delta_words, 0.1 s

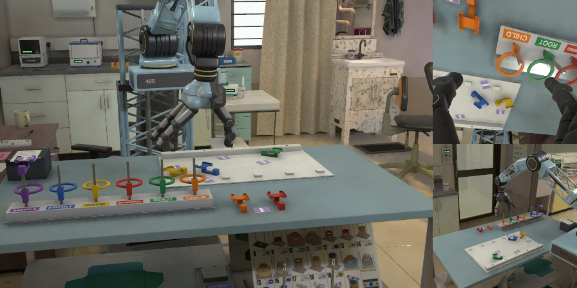R -44 350 1280, -8 99 11, -94 -3 -34, 133, tips 0 -80 176, 30 125 157, 0 76 179, -30 124 157. Base. Camera 524, 0 27 96, 100 1 0

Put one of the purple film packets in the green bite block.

R right 20 down 5 away 33 tipnear 1 ccw 10 close 15t500507499m500490499r500500500 B500500500
